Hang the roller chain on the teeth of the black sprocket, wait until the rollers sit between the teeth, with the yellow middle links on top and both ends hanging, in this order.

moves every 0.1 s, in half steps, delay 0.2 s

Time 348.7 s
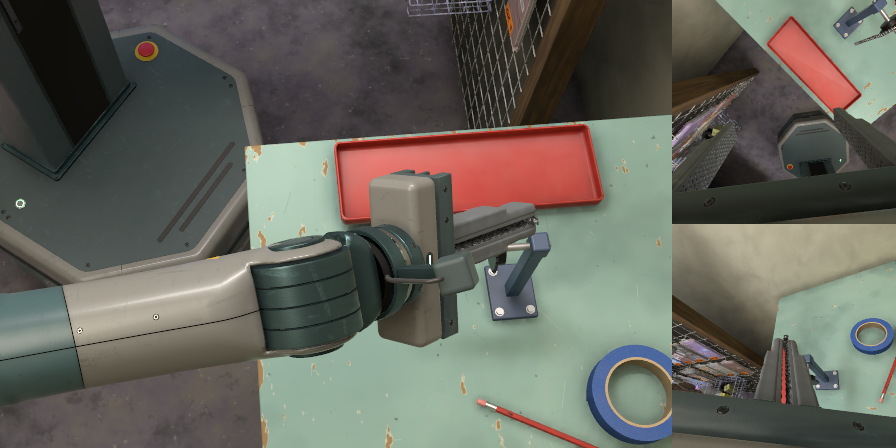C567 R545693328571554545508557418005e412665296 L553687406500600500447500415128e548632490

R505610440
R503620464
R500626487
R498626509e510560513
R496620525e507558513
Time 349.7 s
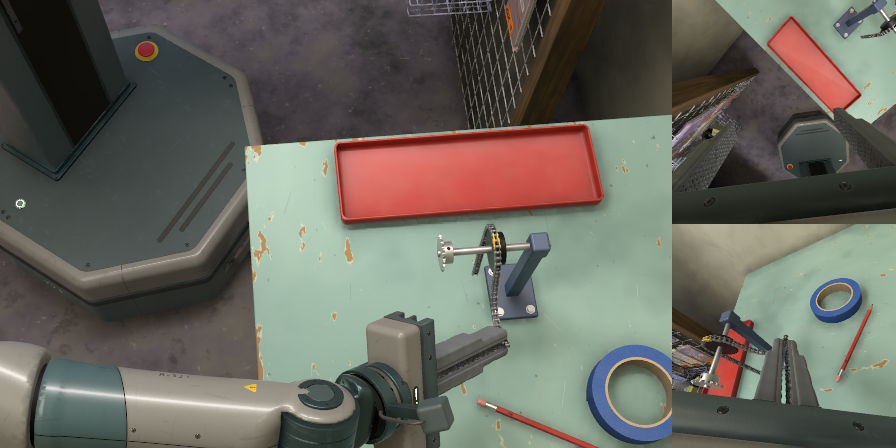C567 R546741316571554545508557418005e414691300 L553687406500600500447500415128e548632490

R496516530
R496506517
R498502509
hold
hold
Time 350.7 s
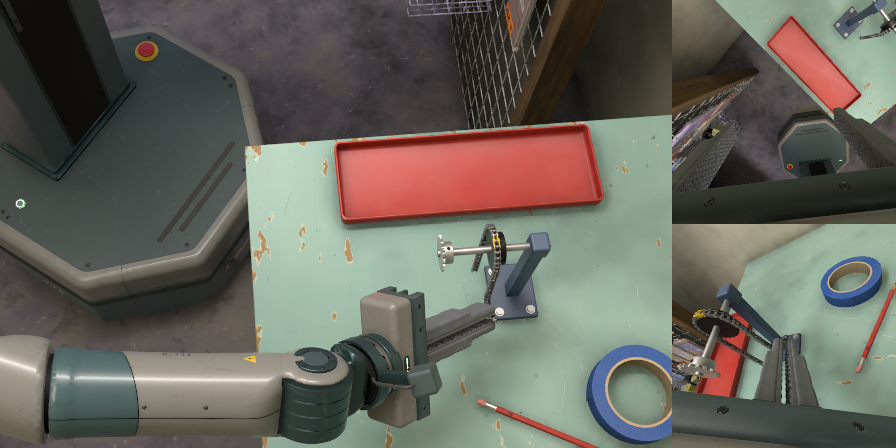C567 R545749325571554545508557418005e414695300 L553687406500600500447500415128e548632490

hold
hold
hold
R498496496
R496492486
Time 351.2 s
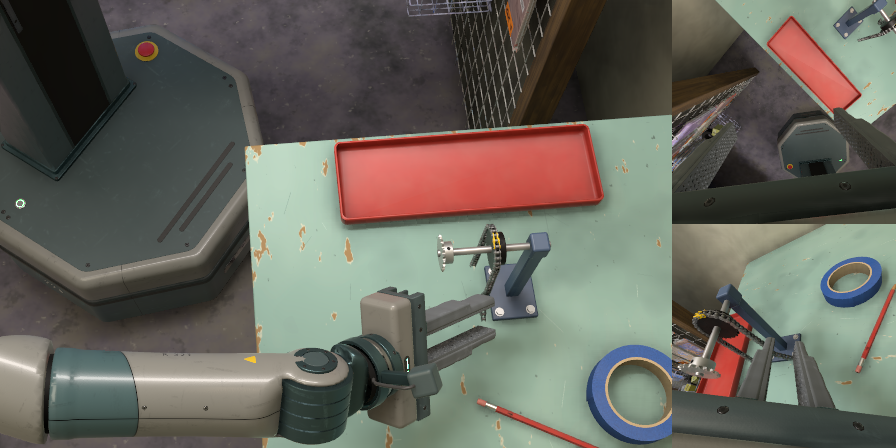C567 R545749325571554545508557418025e414695300 L553687406500600500447500415128e548632490

R491480472
R483468461
R470450451
R460434445
R450420447
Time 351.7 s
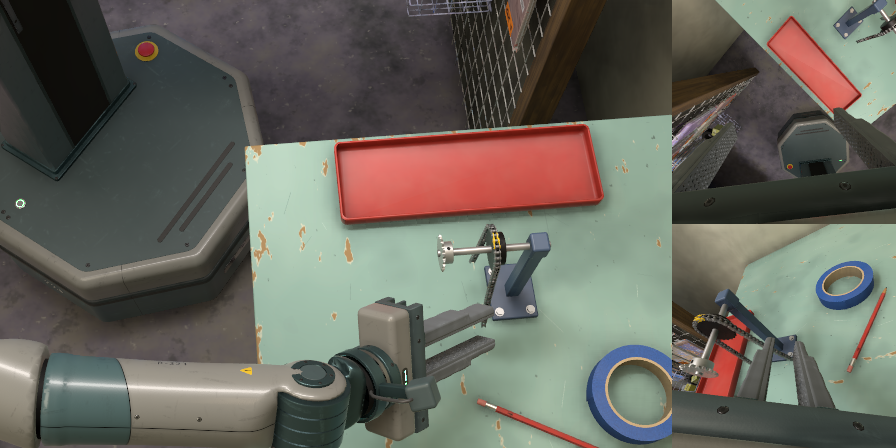C567 R544746321571554545508557418025e412694300 L553687406500600500447500415128e548632490

R446418452
R455432464
R468450476
R483472492
hold
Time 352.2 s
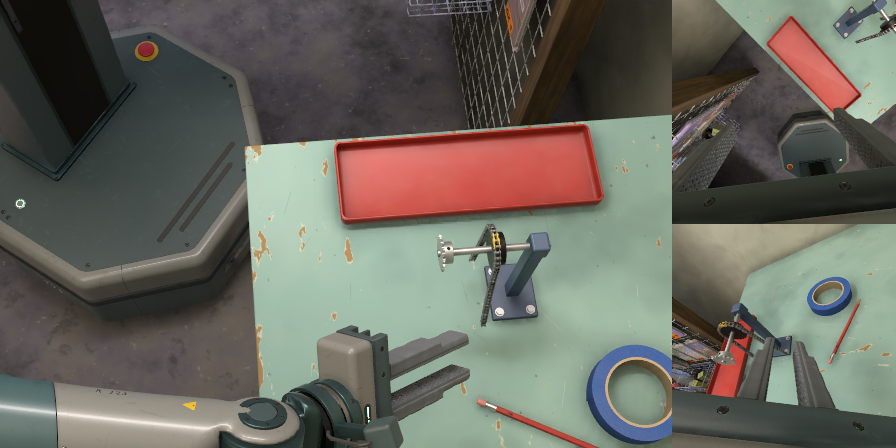C567 R534730309571554544508557418025e402686295 L553687406500600500447500415128e548632490

hold
hold
R497498503
hold
hold
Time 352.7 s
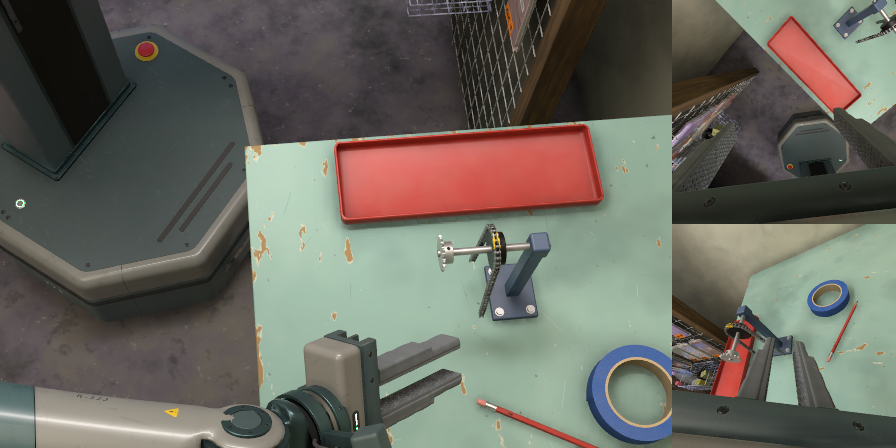C567 R532727307571554545508557418025e400684295 L553687406500600500447500415128e548632490

hold
hold
hold
hold
hold
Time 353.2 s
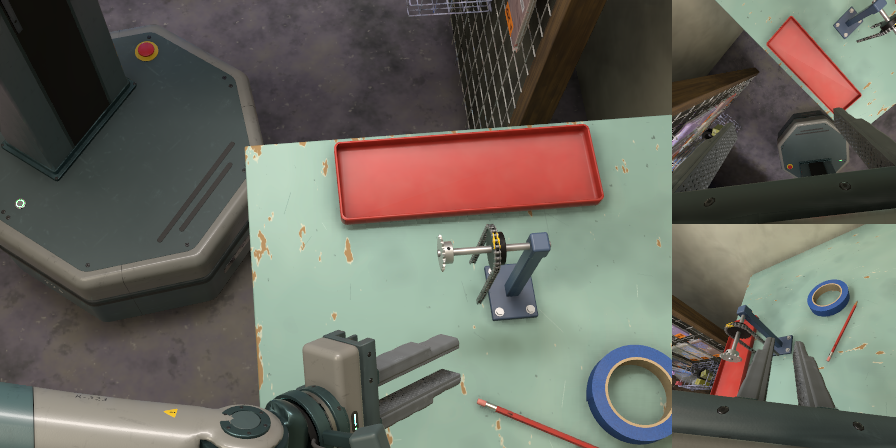C567 R532727307571554545508557418025e400684295 L553687406500600500447500415128e548632490

hold
hold
hold
hold
hold
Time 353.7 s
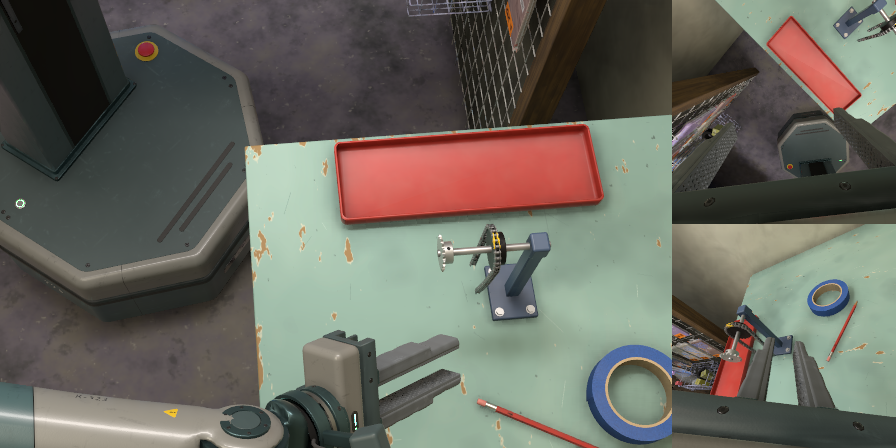C567 R532727307571554545508557418025e400684295 L553687406500600500447500415128e548632490

hold
hold
hold
hold
hold
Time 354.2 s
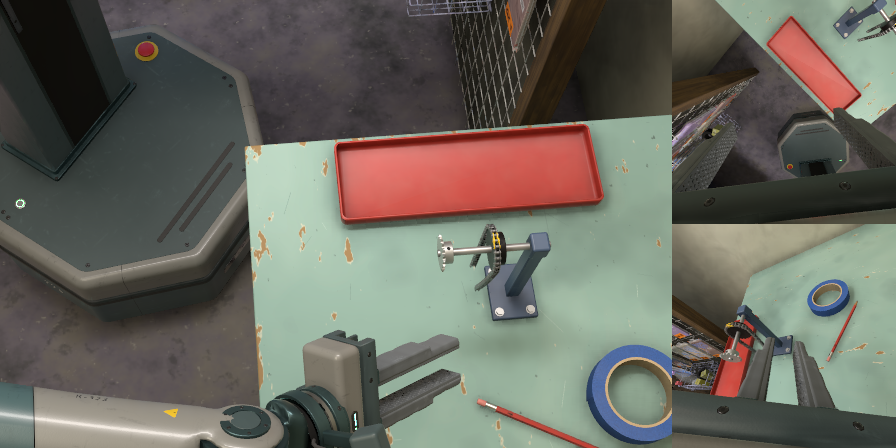C567 R532727307571554545508557418025e400684295 L553687406500600500447500415128e548632490

hold
hold
hold
hold
hold
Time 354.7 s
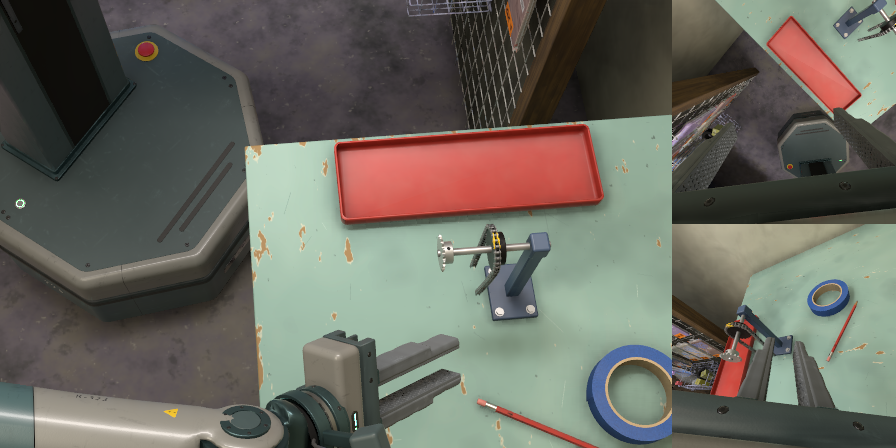C567 R532727307571554545508557418025e400684295 L553687406500600500447500415128e548632490

hold
hold
hold
hold
hold
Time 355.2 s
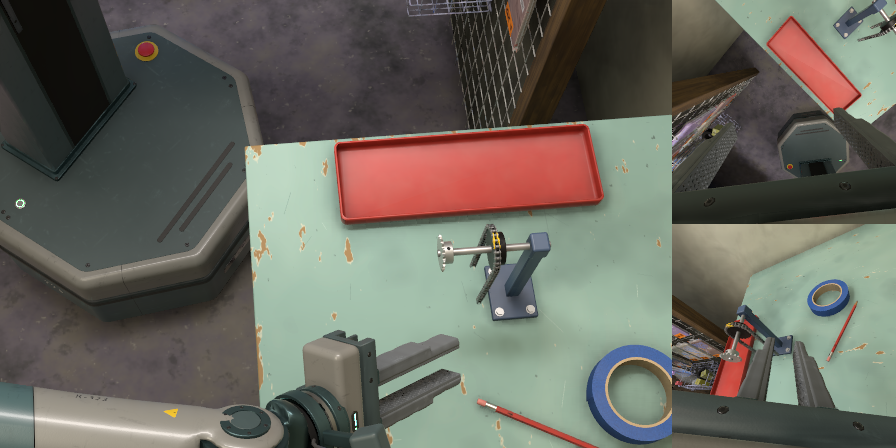C567 R532727307571554545508557418025e400684295 L553687406500600500447500415128e548632490

hold
hold
hold
hold
hold
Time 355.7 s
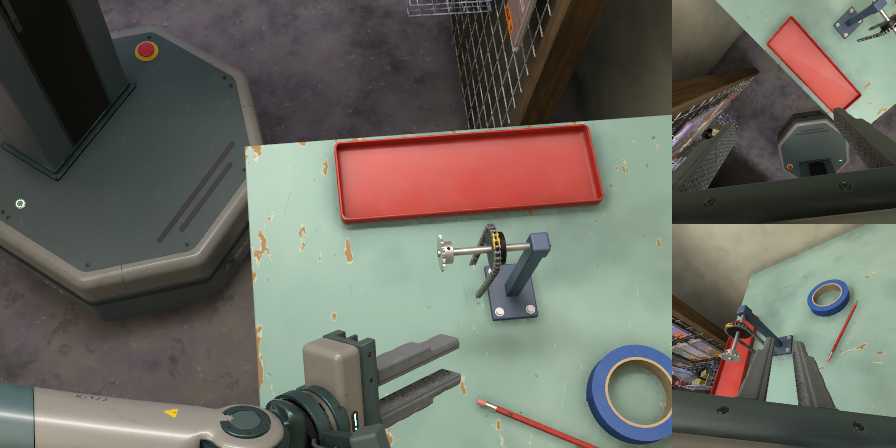C567 R532727307571554545508557418025e400684295 L553687406500600500447500415128e548632490

done
